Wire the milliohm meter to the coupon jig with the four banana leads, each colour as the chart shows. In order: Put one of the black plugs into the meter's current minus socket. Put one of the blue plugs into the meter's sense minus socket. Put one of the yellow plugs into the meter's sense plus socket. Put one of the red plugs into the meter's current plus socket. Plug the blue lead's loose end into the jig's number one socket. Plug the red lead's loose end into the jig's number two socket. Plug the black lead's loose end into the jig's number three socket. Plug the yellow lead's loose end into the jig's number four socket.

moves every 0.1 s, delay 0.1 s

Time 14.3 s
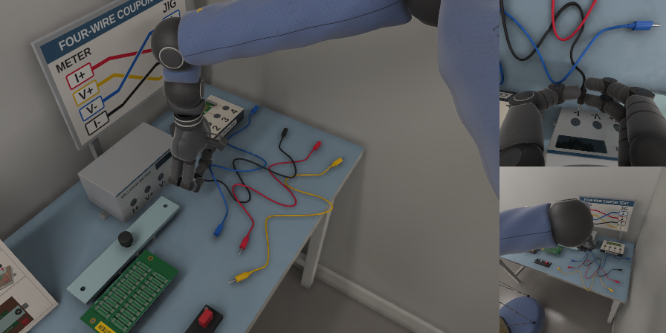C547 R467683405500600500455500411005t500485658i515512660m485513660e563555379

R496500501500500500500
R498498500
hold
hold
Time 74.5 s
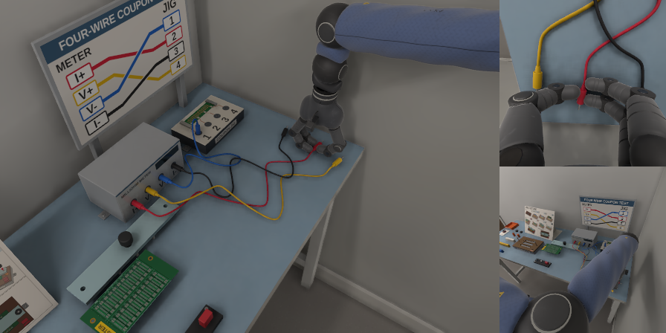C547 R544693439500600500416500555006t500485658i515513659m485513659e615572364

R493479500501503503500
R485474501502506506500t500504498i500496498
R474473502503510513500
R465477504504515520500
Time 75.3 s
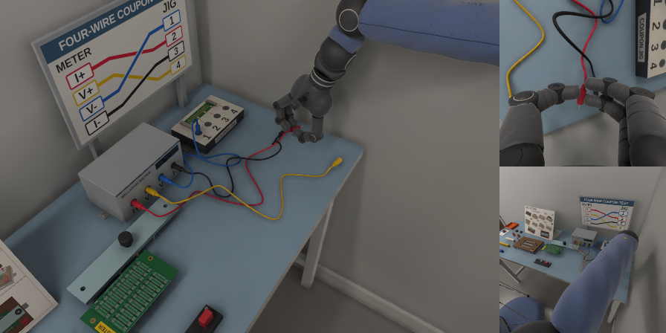C547 R523677443463592513444467576005t500485658i515512660m485513660e630571355

R469490504499516528500e521504485
R469491504498515529500
R469493504497514530500
R469494504495512530500
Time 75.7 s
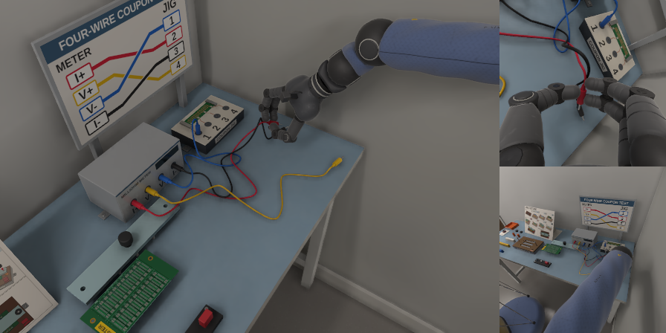C547 R510674445438575522475455586005t500485658i515512660m485513660e636572351

R468495505494511530500
R467496505494510530500
R466496505493509530500
R464497506492508531500
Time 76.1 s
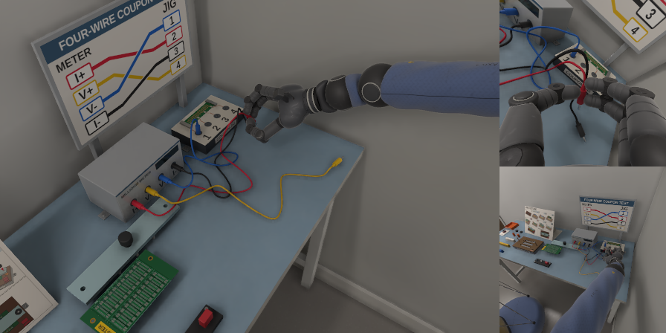C547 R496671448416547528508460591005t500485658i515512660m485513660e636580349

R461498507492506530500e468549508
R461499508493504528500e462552508
R463500508494503523500
R469502507495502517500
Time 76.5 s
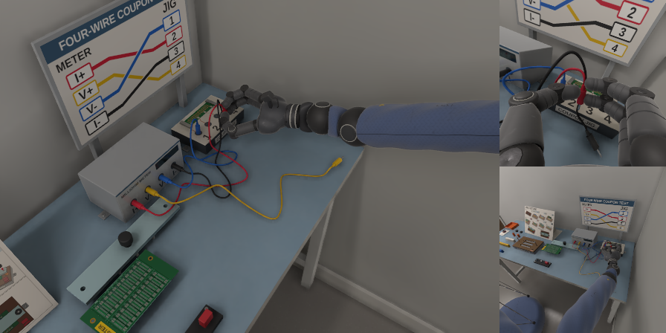C547 R480669452406514532529480594005t500485658i515512660m485513660e624597353

R478501505498501510500
R487501503500501504500
R495499501
hold
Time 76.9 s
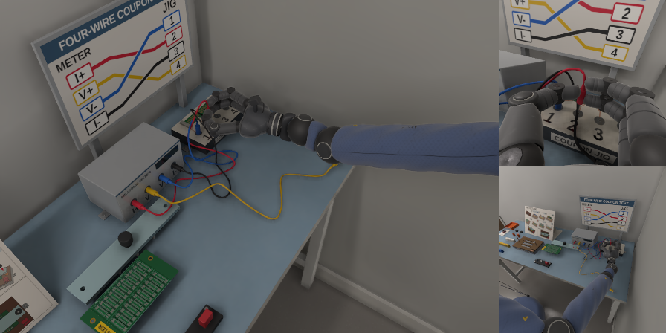C547 R470670455406500533533489594005t500485658i515512660m485513660e614610354

hold
hold
hold
hold
R502500497
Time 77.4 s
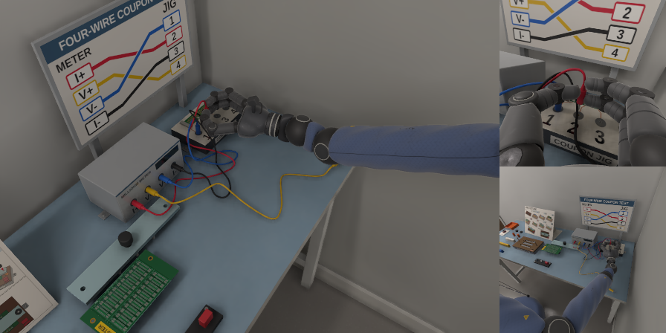C547 R470670455406500533533489594005t500485658i515512660m485513660e614610354

R504503494
R504503490
R502501487
R500500485
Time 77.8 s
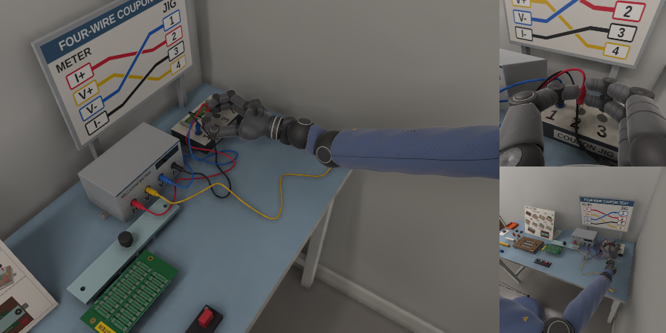C547 R471672453406500533533489594005t500485658i515512660m485513660e615610353

R499499486
R500498491
R502497499
R503496505
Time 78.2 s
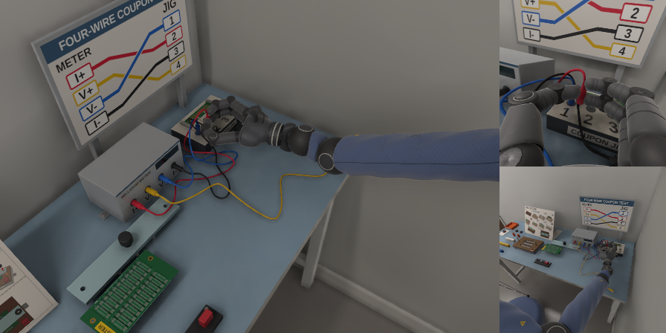C547 R471672448406500533533489594005t500485658i515512660m485513660e618610352

R502495510
R499494511
R495494510
R494495508
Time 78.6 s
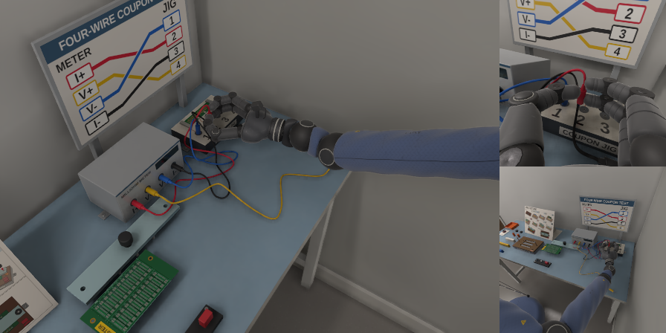C547 R471671453406500533533489594005t500485658i515512660m485513660e616610353

R495496506
hold
hold
hold
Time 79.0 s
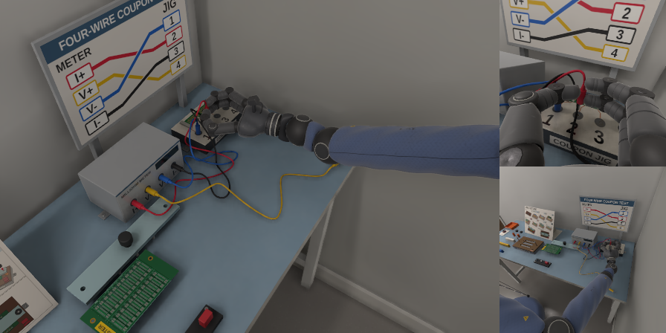C547 R470670455406500533533489594005t500485658i515512660m485513660e614610353

hold
hold
R500493499e497498502
R501486498e501493502
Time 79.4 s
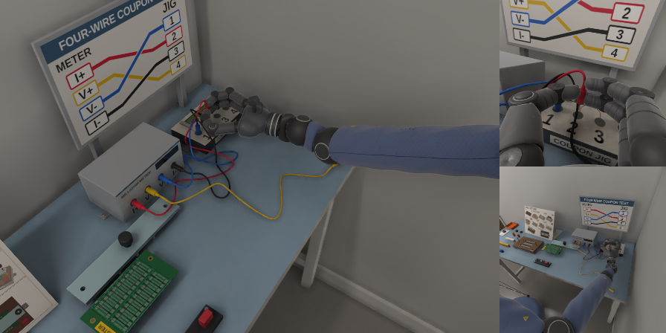C547 R470670455406500533533489594005t500485658i515512660m485513660e614610354

R509477496e510488500
R518474492
R528476490
R532481489
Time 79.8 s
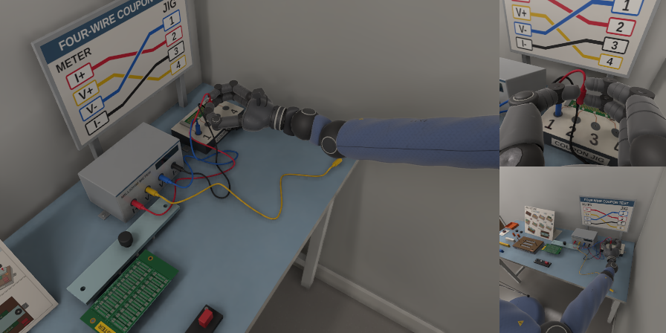C547 R474663454406500533533489594005t500485658i515512660m485513660e620604353

R536486489499500499500
R536490489498500498500
R537493488498501497500
R538494487498501497500
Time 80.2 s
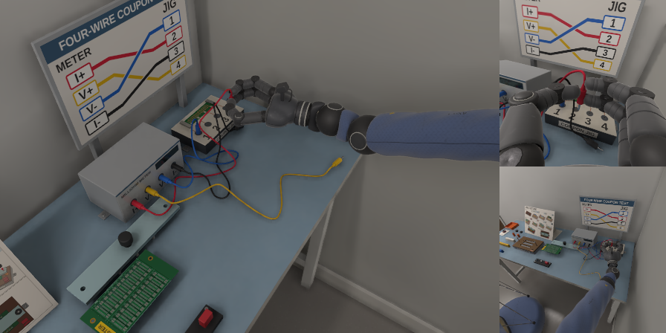C547 R489657449406503534534490594005t500485658i515512660m485513660e633595348

R537496487498501497500
R538497487498501497500
R536498485498501496500
R536498485497501496500
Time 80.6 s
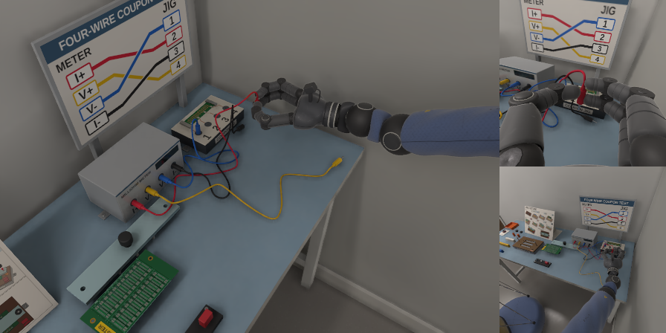C547 R507656444407509536536491593005t500485658i515512660m485513660e646581340

R536499483497502497500
R535499482498501497500
R531499483499501498500
R525498486499501498500
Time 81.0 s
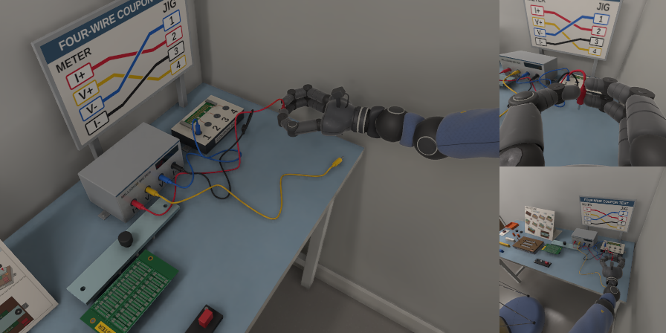C547 R523656437409515538537493592005t500485658i515512660m485513660e654570334

R517499489
R510497493
R504499496
R502498498
